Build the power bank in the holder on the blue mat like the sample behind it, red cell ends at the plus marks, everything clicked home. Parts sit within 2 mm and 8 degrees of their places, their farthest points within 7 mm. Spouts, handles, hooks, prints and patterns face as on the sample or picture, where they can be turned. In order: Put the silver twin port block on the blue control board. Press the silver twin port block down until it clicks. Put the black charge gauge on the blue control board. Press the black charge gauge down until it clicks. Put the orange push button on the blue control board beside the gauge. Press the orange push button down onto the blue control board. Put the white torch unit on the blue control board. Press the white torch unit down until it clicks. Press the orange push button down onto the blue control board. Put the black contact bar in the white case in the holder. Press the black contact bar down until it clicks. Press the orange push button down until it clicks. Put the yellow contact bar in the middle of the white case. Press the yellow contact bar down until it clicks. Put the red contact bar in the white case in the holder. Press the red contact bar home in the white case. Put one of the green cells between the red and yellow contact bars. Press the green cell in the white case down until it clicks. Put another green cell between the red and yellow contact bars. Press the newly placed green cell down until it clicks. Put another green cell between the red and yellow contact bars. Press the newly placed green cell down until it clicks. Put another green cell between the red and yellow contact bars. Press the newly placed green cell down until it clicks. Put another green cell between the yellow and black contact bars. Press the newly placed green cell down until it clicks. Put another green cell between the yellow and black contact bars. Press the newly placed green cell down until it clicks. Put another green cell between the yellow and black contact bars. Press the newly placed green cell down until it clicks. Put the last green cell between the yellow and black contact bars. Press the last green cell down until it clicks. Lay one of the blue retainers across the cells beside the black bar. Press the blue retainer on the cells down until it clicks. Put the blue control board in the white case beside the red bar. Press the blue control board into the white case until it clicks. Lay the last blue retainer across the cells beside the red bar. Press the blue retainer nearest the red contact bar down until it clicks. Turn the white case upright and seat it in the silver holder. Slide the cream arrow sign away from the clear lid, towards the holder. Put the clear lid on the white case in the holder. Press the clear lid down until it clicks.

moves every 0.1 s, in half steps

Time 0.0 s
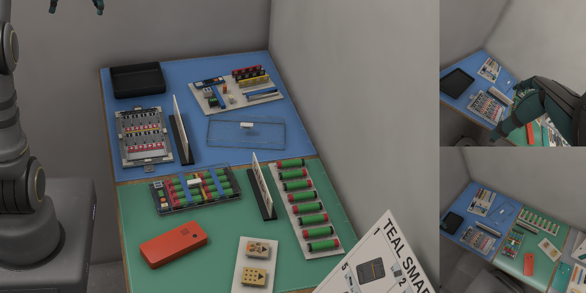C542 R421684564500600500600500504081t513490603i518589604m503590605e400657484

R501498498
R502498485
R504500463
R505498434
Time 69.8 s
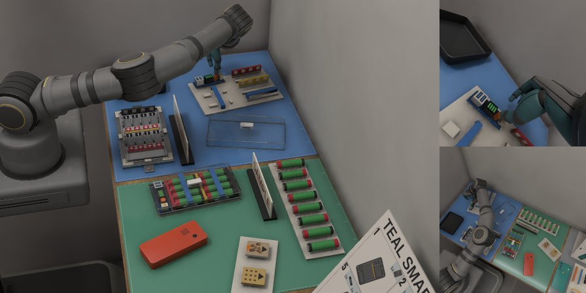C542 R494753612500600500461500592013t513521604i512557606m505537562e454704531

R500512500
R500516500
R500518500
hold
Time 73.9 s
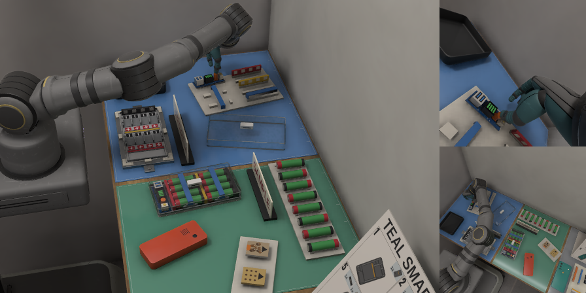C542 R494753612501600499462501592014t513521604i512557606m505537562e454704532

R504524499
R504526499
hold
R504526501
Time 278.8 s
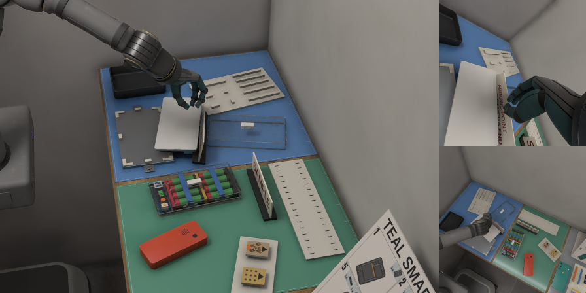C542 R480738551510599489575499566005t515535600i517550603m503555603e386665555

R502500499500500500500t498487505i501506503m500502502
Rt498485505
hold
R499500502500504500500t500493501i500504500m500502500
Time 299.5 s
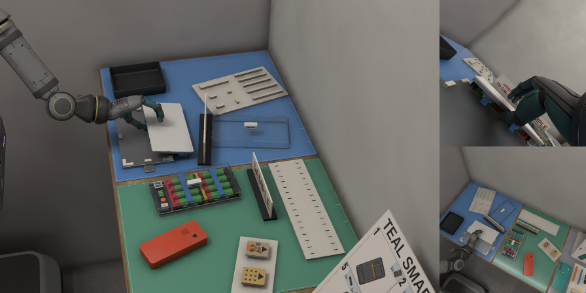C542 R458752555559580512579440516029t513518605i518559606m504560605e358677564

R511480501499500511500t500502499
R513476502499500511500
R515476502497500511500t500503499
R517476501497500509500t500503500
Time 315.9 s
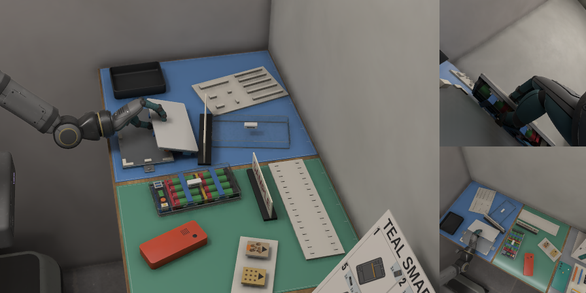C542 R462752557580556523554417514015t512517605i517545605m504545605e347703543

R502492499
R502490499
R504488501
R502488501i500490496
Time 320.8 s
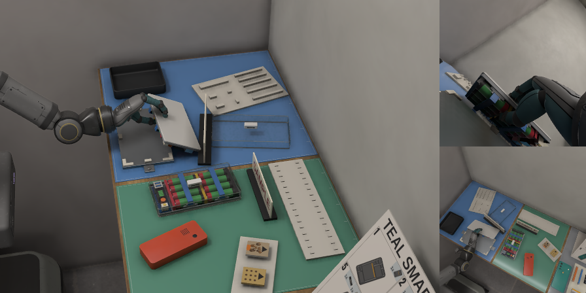C542 R463749557579557522555418515014t513518604i519545605m503545605e346703542

R512484505493504527500t503525493i498487494
R514482506491504534500t503525492m501493496
R512482507491504534500t504527492i498484494m500490496
R511484507491504534500
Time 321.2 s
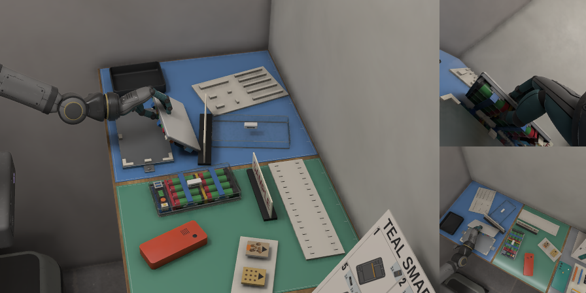C542 R465747559567572518570431517014t513519604i518545606m503545605e344703540

R510488505492504529500i498483493
R511490501495504525500i500481491m502492496
R511490501496504520500t503526491
R509492502497504518500i499482491
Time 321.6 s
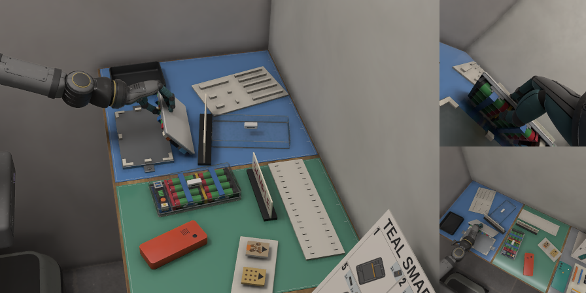C542 R466745559554583513581444518013t514519605i517544606m503544605e345703541

R507494502497502518500t502527491i499483492m501492496
R509494502496502520500m501491495
R513492500494504529500
R518490499492506538500
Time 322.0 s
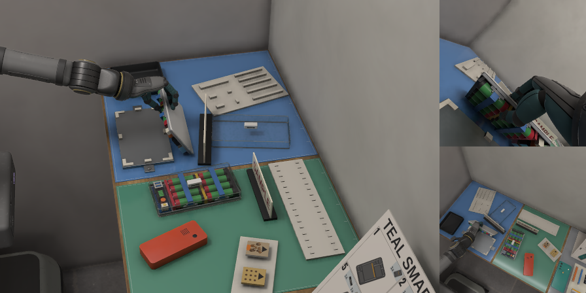C542 R468744560543590510588455519013t513519605i517544606m505545605e348703545

R520488498490506543500
R517488501491504538500e558524562
R509490502495502525500t502526491m499490494
hold
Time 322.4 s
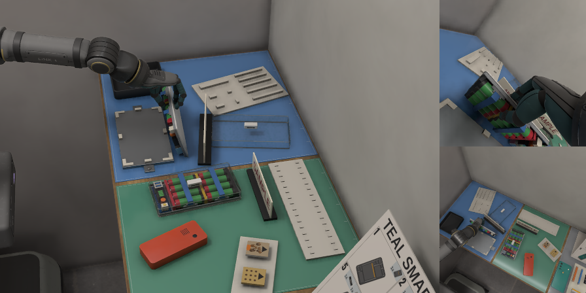C542 R470743560521598504596478518013t513519605i517545606m504545605e357707555

Rm500491495
Rm502492496
R500498500
Rt501526492m501491495
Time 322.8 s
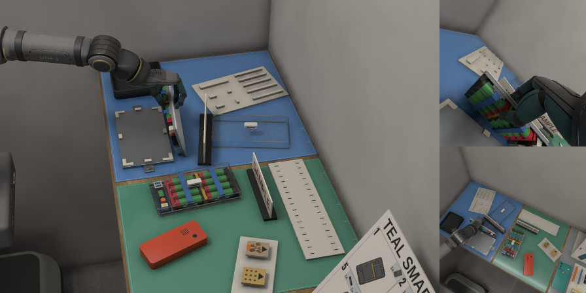C542 R470743560521598504596479518013t513519604i517545606m504545606e358707555

hold
Rm500490495
hold
Rm500490494
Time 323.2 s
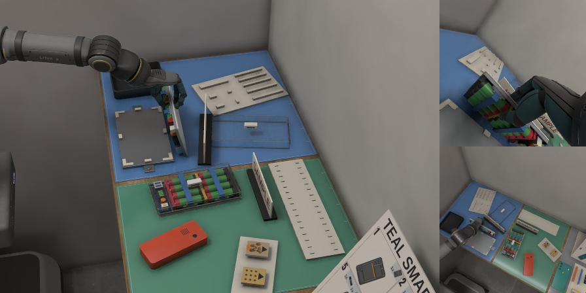C542 R470743560521598504596479518013t513519605i517545606m504545606e358707555

hold
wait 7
Re500486500
R500498500e500476500
Re500468500
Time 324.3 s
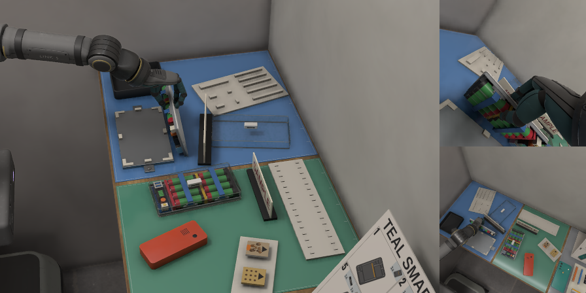C542 R470743560521598504596479518013t513519605i517545606m504545605e358705555

R499500498e500464500
Re500460500
Re502456499
Re502454499
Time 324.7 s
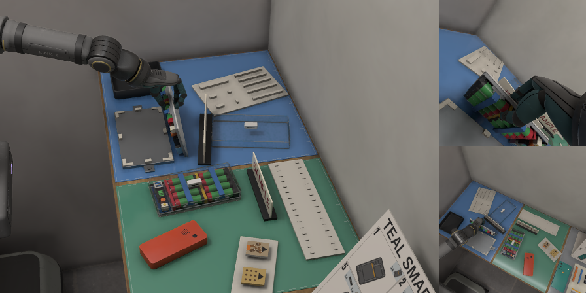C542 R470743560521598504596479518013t513519605i517545606m504545605e358698555

Re504454501
Re504454501
Re507454502
Rt502526492m500489494e509456502
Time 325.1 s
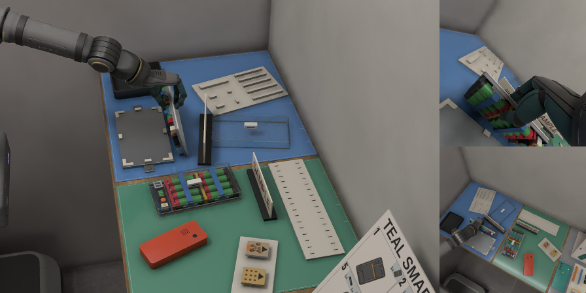C542 R470743560521598504596479518013t513519605i517545606m504545605e359690556

R500496500e508458500
Rm499489493e506464500
Rm497487492e506470500
Ri499484493
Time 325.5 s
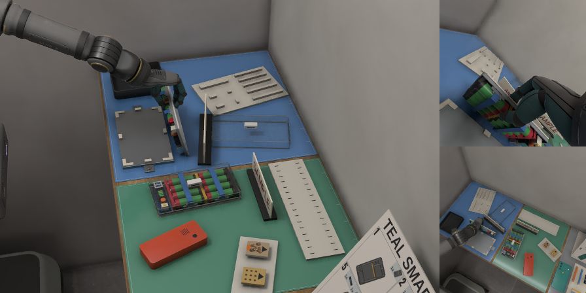C542 R470743560521598504596479518013t512518605i517544606m506544605e360683556

Rt503527492e502486499
Rt503527491m499489493
Ri499483492m499490494
R499496498m500492496
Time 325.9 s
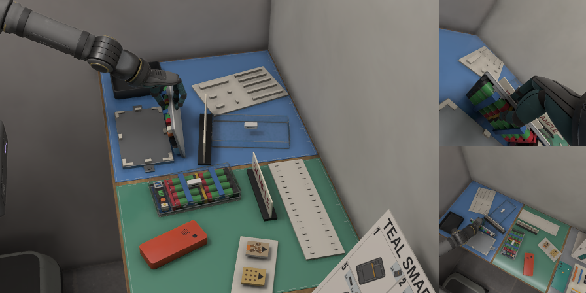C542 R470743560521598504596479518013t513518605i518544606m502544605e361681556

Ri499483492m502495498
Ri498484493m501493497
hold
Rt502526492m501492496
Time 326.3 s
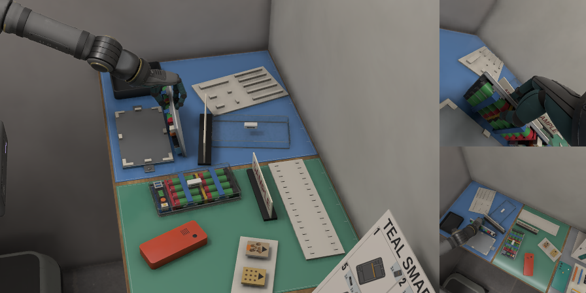C542 R470743560521598504596479518013t513519604i519545606m503545606e361681556

Ri497484493m501492495
Ri497485493
R500494500501498502500
R500488500500496506500
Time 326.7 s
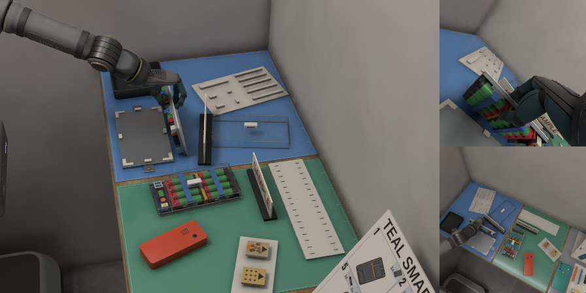C542 R470743560520598504596479518013t513519605i520544606m502545605e361681556

R502484499498496509500
R502482499497498511500
R501482498497500511500
R502484499497500511500
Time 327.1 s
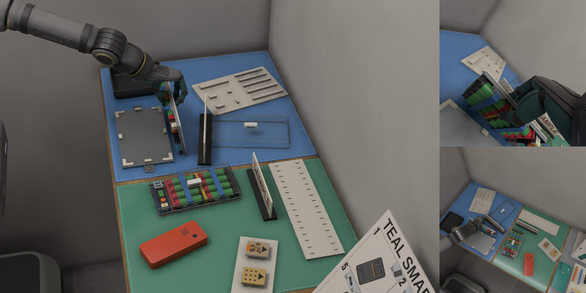C542 R470740560513599503597486520013t513519605i520544606m502545605e362682557

R502486499498500509500
hold
R499494498
hold
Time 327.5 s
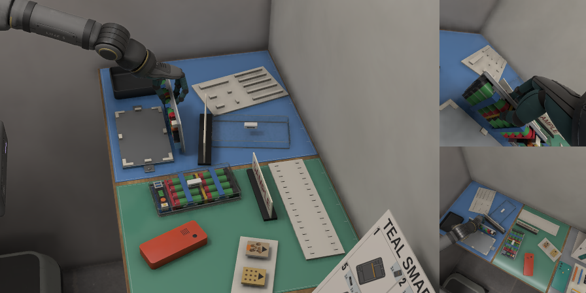C542 R470739560510599502597489520013t513519605i520544606m502545605e364683558

hold
Rm502491496
hold
Ri496485493m501491495
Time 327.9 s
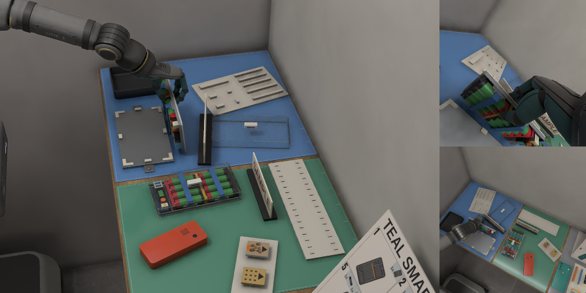C542 R470739560510599502597489520013t513519605i520544606m504545606e364683558

Rm500489494
hold
Ri495486494
Rm501490494
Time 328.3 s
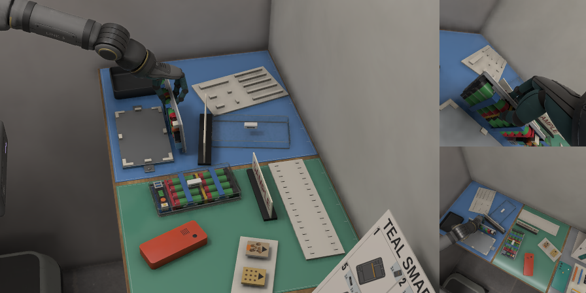C542 R470739560510599502597489520013t513519605i521544606m503545605e364683558

R502488499499500502500m501490495
R502480499499500504500i496485493
R502474501498500507500i496484493
R498474499497502509500i497483492
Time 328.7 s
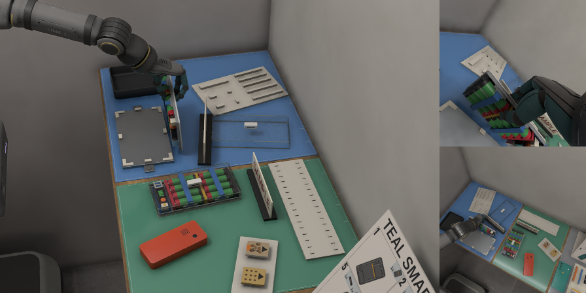C542 R470736560507600501598493520013t513519605i518545606m502545606e364683559

R484478494495504510500i498482492m502491495
R469484488495504510500
R456488486495504512500i497483492m501490494
R452492487494502514500m500489493
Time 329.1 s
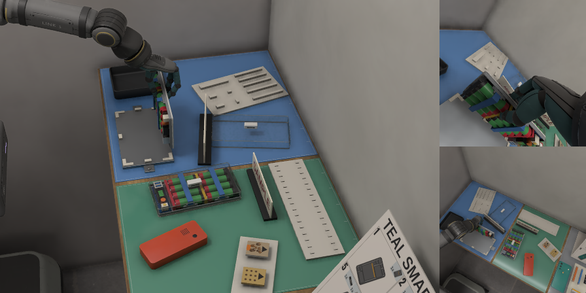C542 R464734558500600498598500518013t513519605i519544606m503545605e362682559

R448496488493500519500m500489494
R450498488494500521500m501490494
R452502487494500523500m502491495
R457504488493498525500m503492495
